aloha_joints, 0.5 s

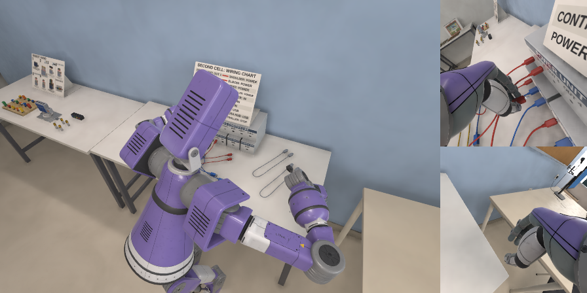R joints 82 71 -68 127 41 -88 94, 467 -307 192, 7 6 -100, 78 -62 2, 25, tips 15 27 124, 24 67 125, 7 66 125, -10 41 66. L joints 55 62 -33 86 30 -106 118, 446 542 125, 10 5 -99, 35 -94 -1, 8, tips 15 -35 125, 24 -58 126, 7 -59 125, -10 -43 56. Torso joints 468. Base. Camera -219 -502 1113, 48 54 -69, 72 -69 -3
[0.959, 1.080, -0.570, 1.509, 0.529, -1.856, 2.057, 0.09, 0.015, -0.035, 0.125, 0.024, -0.058, 0.126, 0.007, -0.059, 0.125, -0.010, -0.043, 0.056, 1.436, 1.245, -1.182, 2.212, 0.717, -1.531, 1.644, 0.26, 0.015, 0.027, 0.124, 0.024, 0.067, 0.125, 0.007, 0.066, 0.125, -0.010, 0.041, 0.066, 0.468, 0.000, 0.000, 0.000]

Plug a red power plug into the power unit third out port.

[1.070, 1.001, -0.605, 1.347, 0.464, -1.819, 1.971, 0.00, 0.016, -0.048, 0.121, 0.022, -0.051, 0.124, 0.006, -0.054, 0.123, -0.010, -0.043, 0.056, 1.436, 1.245, -1.182, 2.211, 0.717, -1.531, 1.643, 0.27, 0.015, 0.026, 0.124, 0.024, 0.066, 0.125, 0.007, 0.066, 0.125, -0.010, 0.041, 0.066, 0.468, 0.000, 0.000, 0.000]
